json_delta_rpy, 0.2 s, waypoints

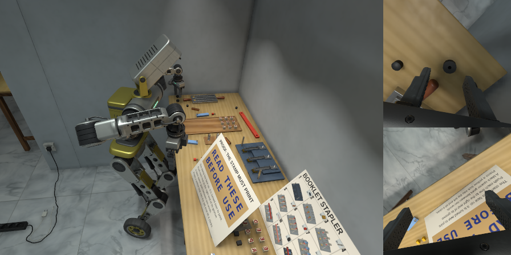R 317 -340 324, 0 0 -100, 0 100 0, 110. L 88 544 68, 0 0 -100, -77 64 0, 50. Base. Camera 499 -982 1009, -15 77 -63, 98 22 4

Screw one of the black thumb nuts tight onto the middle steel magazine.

{"right": {"position": {"x": 1.0, "y": 0.3, "z": 0.0}}, "left": {"position": {"x": -2.4, "y": 4.2, "z": -31.6}, "grip": 0.33}, "base": {"forward": 0.0, "left": 0.0, "turn_left": 0.1}}
